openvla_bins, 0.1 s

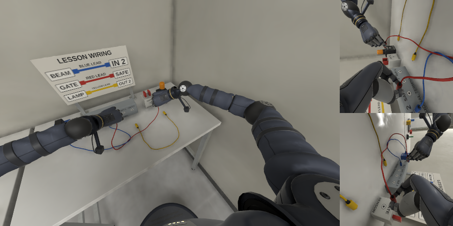R -85 -58 689, -40 4 92, -84 38 -38, 4, tips 16 32 124, 16 58 126, 7 45 63, -10 43 56, -22 41 51. L -288 32 598, -40 4 91, -84 39 -38, 4, tips 15 -32 124, 16 -57 125, 6 -45 64, -10 -42 57, -22 -42 51. Base. Camera 553, 0 -71 -71

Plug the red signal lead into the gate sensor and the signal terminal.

123 130 141 128 128 128 0 128 130 128 129 127 127 128 128 128 128 128 128 128 128 128 123 131 141 128 128 128 0 128 127 128 128 130 128 128 128 128 128 128 128 128 128 128 128 128 128
